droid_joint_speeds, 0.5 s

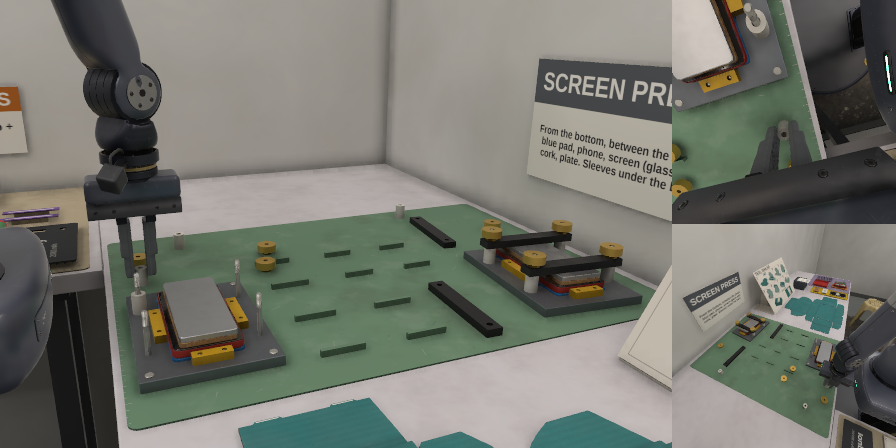R joints -30 33 128 0 19 121, 279 127 26, 0 0 -100, -100 1 0, 15. Torso joints 523. Base. Camera 236 -635 320, 37 88 -31, 92 -38 1

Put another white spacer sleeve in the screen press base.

[0.09, -0.17, -0.02, 0.00, 0.18, -0.10, 0.90, 0.000, 0.000, 0.000, 0.000]
